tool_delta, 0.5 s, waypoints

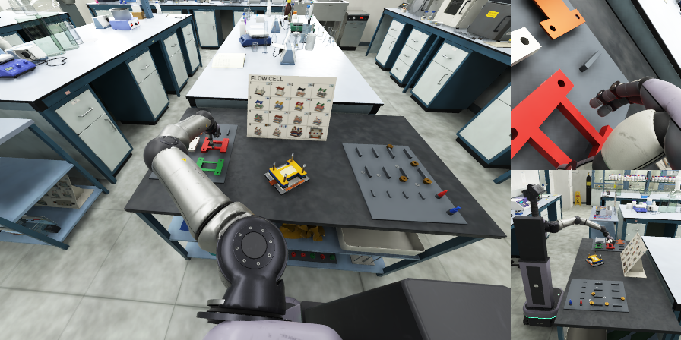R -197 545 662, 0 100 0, 6 0 100, 64, tips 12 1 104, 20 78 105, 5 78 105, -8 34 55. Base. Head -86 49. Camera 603, 0 75 66, 100 0 0

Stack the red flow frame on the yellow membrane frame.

R500500520500500500501t500500500i500500500m500500500r500500499 B500500500 E500500
